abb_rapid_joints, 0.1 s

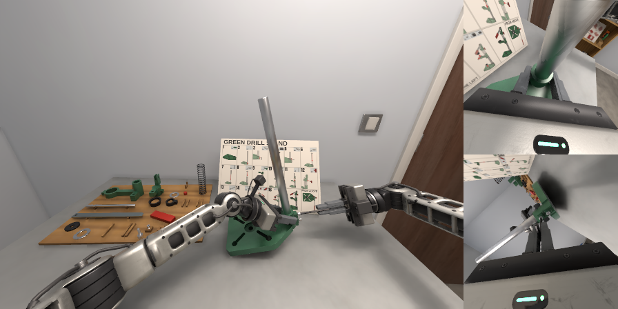R joints 70 65 -83 64 -17 81 13, 493 -315 119, 13 95 -27, -44 -19 -88, 4. L joints 59 2 -65 71 -95 39 -29, 502 -214 94, 15 -91 -39, -97 -20 9, 38. Torso joints 355. Base. Head -5 21. Camera 133 -8 447, 93 -8 -36, -8 -100 0
T_ROB_R: MoveAbsJ [70.5,65.4,-83.0,63.9,-16.6,80.5,13.1], vmax, fine, tool0;
T_ROB_R: g_MoveTo 4.4;
T_ROB_L: MoveAbsJ [59.1,1.5,-65.0,70.9,-95.3,38.6,-29.2], vmax, fine, tool0;
T_ROB_L: g_MoveTo 37.6;
Set_torso [354.7];
Set_base [0.0,0.0,0.0];
Set_head [-4.8,20.9];

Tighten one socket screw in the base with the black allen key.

T_ROB_R: MoveAbsJ [72.5,65.6,-86.4,64.1,-15.1,80.3,39.1], vmax, fine, tool0;
T_ROB_R: g_MoveTo 0.4;
T_ROB_L: MoveAbsJ [59.0,1.7,-64.9,71.4,-95.2,38.3,-29.3], vmax, fine, tool0;
T_ROB_L: g_MoveTo 0.8;
Set_head [-4.7,20.9];
